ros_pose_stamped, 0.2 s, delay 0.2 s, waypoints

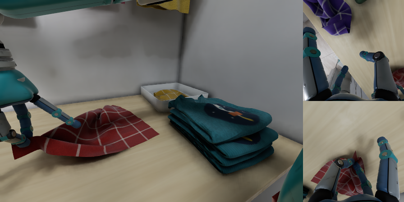R 428 19 890, 0 0 -100, 99 -14 0, 0, tips 0 -6 123, 75 0 122, 0 6 122, -84 0 118. L 433 301 971, 0 0 -100, 100 0 0, 43, tips 0 29 123, 96 0 108, 0 -28 124, -95 0 110. Base. Head -40 22. Camera 148 -60 1034, 71 -60 -37, -64 -77 0
right_pose: {position: {x: 0.4276, y: 0.0194, z: 0.8903}, orientation: {x: -0.755, y: -0.656, z: -0.002, w: 0.000}}
right_gripper: {position: 0.0000}
right_thumb: {thumb_x: 0.0000, thumb_y: -0.0059, thumb_z: 0.1225}
right_index: {index_x: 0.0753, index_y: 0.0000, index_z: 0.1220}
right_middle: {middle_x: 0.0000, middle_y: 0.0062, middle_z: 0.1219}
right_ring: {ring_x: -0.0838, ring_y: 0.0000, ring_z: 0.1184}
left_pose: {position: {x: 0.4333, y: 0.3013, z: 0.9706}, orientation: {x: -0.705, y: -0.709, z: -0.002, w: 0.001}}
left_gripper: {position: 0.0434}
left_thumb: {thumb_x: 0.0000, thumb_y: 0.0286, thumb_z: 0.1232}
left_index: {index_x: 0.0962, index_y: 0.0000, index_z: 0.1082}
left_middle: {middle_x: 0.0000, middle_y: -0.0282, middle_z: 0.1236}
left_ring: {ring_x: -0.0949, ring_y: 0.0000, ring_z: 0.1098}
base: {forward: 0.0000, left: 0.0000, turn_left: 0.000}
head: {pan: -0.698, tilt: 0.383}

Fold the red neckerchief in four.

right_pose: {position: {x: 0.4151, y: 0.0496, z: 0.8448}, orientation: {x: -0.686, y: -0.728, z: 0.001, w: 0.001}}
right_thumb: {thumb_x: 0.0000, thumb_y: 0.0204, thumb_z: 0.1009}
right_index: {index_x: 0.0758, index_y: 0.0000, index_z: 0.1215}
right_middle: {middle_x: 0.0000, middle_y: -0.0284, middle_z: 0.0899}
right_ring: {ring_x: -0.0846, ring_y: 0.0000, ring_z: 0.1181}
left_pose: {position: {x: 0.4337, y: 0.3012, z: 0.9708}, orientation: {x: -0.705, y: -0.709, z: -0.001, w: 0.001}}
left_gripper: {position: 0.0436}
left_thumb: {thumb_x: 0.0000, thumb_y: 0.0284, thumb_z: 0.1231}
left_index: {index_x: 0.0960, index_y: 0.0000, index_z: 0.1089}
left_middle: {middle_x: 0.0000, middle_y: -0.0277, middle_z: 0.1236}
left_ring: {ring_x: -0.0960, ring_y: 0.0000, ring_z: 0.1092}
base: {forward: -0.0001, left: 0.0000, turn_left: -0.001}
